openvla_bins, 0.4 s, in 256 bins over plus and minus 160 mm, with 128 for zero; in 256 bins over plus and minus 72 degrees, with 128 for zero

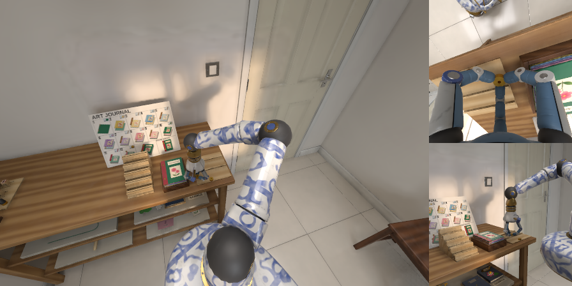R -89 174 872, 0 71 71, -86 -36 37, 16, tips 0 -19 131, 13 7 131, -13 6 131. Base. Camera 1602, 0 -72 -70

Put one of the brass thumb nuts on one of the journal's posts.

105 119 115 127 79 79 2 128 128 128 128 128 128 128 128 128 128 128 128
